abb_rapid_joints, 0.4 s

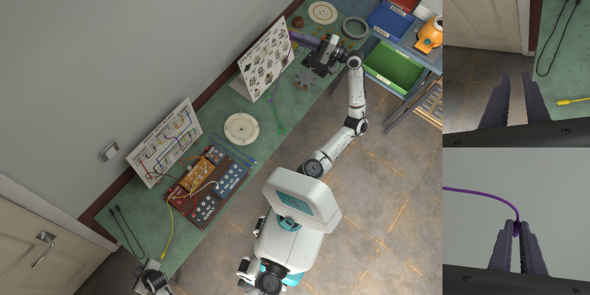R joints 96 114 -41 85 121 -61 -113, 329 -652 675, 100 0 0, 0 0 100, 11. L joints 89 74 -91 105 72 -63 36, 552 398 194, 50 1 -86, 0 -100 0, 20. Torso joints 387. Base. Camera 245 379 1825, 12 -37 -92, -91 -41 5
T_ROB_R: MoveAbsJ [95.8,113.8,-40.8,84.7,120.6,-61.0,-113.2], vmax, fine, tool0;
T_ROB_R: g_MoveTo 11.4;
T_ROB_L: MoveAbsJ [88.6,74.0,-90.8,104.9,71.8,-62.7,35.6], vmax, fine, tool0;
T_ROB_L: g_MoveTo 20.4;
Set_torso [386.8];
Set_base [0.0,0.0,0.0];

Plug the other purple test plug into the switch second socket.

T_ROB_R: g_MoveTo 0.0;
